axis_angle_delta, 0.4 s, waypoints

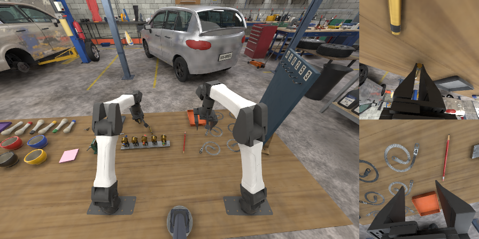R 404 -140 131, 5 4 -100, -1 100 4, 75. L 568 296 22, 36 22 -91, -51 86 0, 11. Camera -77 0 651, 73 0 -68, 0 -100 0

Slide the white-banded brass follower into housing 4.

right position: 0.0 0.0 0.0; rotation: -0.61 0.08 -0.79 0.2
left position: -5.8 0.3 4.2; rotation: 0.34 -0.94 -0.10 4.7; gripper: 0.2
